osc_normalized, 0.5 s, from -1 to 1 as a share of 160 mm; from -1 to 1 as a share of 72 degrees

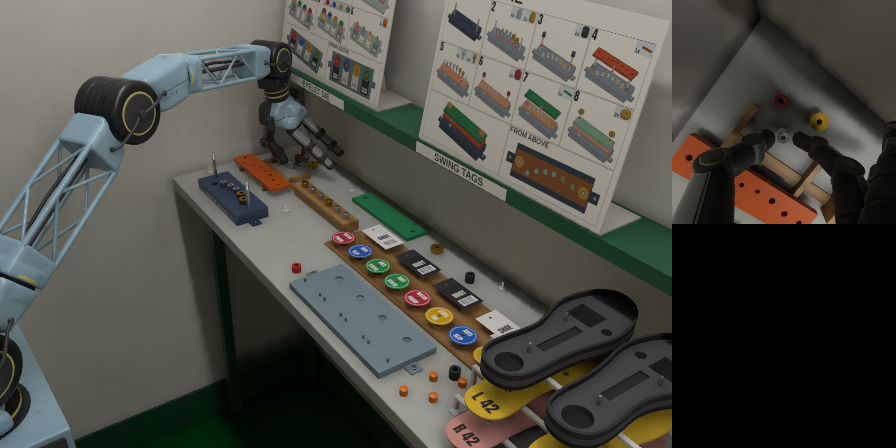R 908 372 31, 19 3 -98, 52 -85 7, 22, tips 0 -24 175, 30 124 157, 0 22 178, -30 125 157. Base. Camera 68 -1015 783, 50 70 -51, 81 -58 -1

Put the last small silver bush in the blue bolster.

[0.001, 0.001, -0.003, 0.000, 0.000, 0.000, 0.86, 0.000, 0.040, 0.000, 0.000, 0.000, 0.000, 0.000, -0.043, 0.000, 0.000, 0.000, 0.000, 0.000, 0.000, 0.000]
